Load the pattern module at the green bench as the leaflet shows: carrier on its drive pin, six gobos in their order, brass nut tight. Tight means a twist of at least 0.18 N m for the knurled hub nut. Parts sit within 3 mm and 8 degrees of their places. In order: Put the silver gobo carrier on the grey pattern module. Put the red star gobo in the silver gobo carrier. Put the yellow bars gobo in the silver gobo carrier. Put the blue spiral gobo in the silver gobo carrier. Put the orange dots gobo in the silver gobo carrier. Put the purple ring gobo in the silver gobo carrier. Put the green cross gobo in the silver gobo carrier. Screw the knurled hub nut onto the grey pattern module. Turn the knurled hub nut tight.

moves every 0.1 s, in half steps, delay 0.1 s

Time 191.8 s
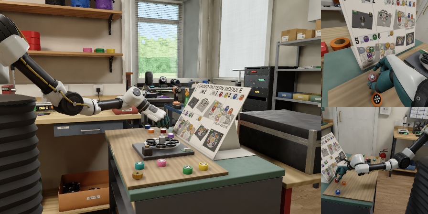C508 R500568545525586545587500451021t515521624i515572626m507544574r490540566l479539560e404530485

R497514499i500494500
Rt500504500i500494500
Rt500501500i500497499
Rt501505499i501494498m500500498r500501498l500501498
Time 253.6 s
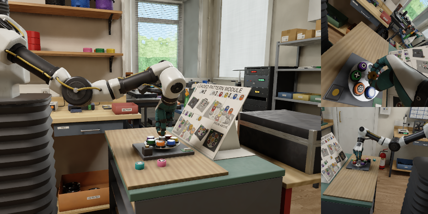C508 R499556474500600500478500598020t515528624i524563625m506564626r490543556l478542550e430516447

hold
R498496501500540500500t501514497i499493499m500492497
R498496501500578500500t501515496i499493498
R497496499500606500500
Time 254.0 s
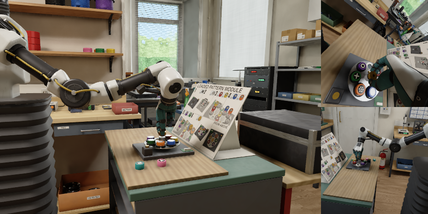C508 R499556474500600499494501600020t515528625i524563626m506564626r490543556l478542550e428518446

R498494501499614498500
R498494501499620498500m500491496
R498494501499622498500
R500494500499624498500
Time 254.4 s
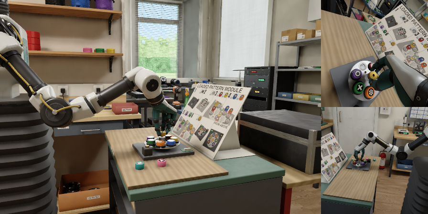C508 R499556474500600500566500576020t514528624i524563625m506565626r490543556l478542550e413533442

R500494500499622498500
R497494499497624499500
R497494499498622501500
R497494499498622501500
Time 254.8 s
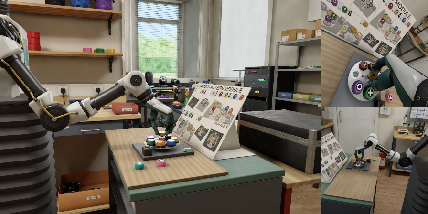C508 R499556474500600500600500501020t515528624i524563625m506565626r490543556l478542550e404539458

R497494499498622501500
R497494499497624499500
R497494499497624499500
R496494499497620499500
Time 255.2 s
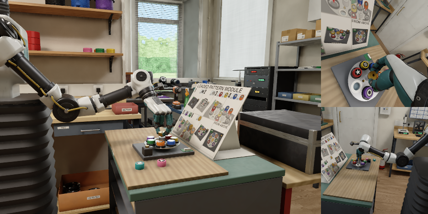C508 R500556474500600501568501427020t515528624i524563625m506564625r490543556l478542550e406533473

R495494498498614501500
R495494498498586501500t501509498i499495499m500495498
R495494498500524500500t500501500i500499500m500499500
R496494499500462500500t500499500i500502500m500502500
